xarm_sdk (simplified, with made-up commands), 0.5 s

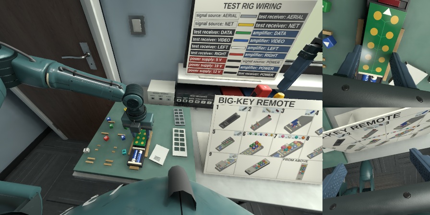R 379 -307 346, 1 1 -100, 0 -100 -1, 110. L 387 129 64, 0 0 -100, -2 -100 0, 50. Base. Camera 111 10 496, 72 9 -68, 12 -99 0
right.set_servo_cartesian([378.7, -307.0, 346.4, -179.5, -0.4, 0.0])
right.set_gripper_position(850)
left.set_servo_cartesian([387.3, 129.4, 63.9, -179.7, 0.0, -1.0])
left.set_gripper_position(383)
base.move(0.0, 0.0, 0.0)

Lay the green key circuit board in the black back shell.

right.set_servo_cartesian([378.7, -307.2, 346.2, -179.5, -0.4, 0.0])
left.set_servo_cartesian([386.1, 129.4, 61.7, -179.7, 0.0, -0.4])
left.set_gripper_position(334)
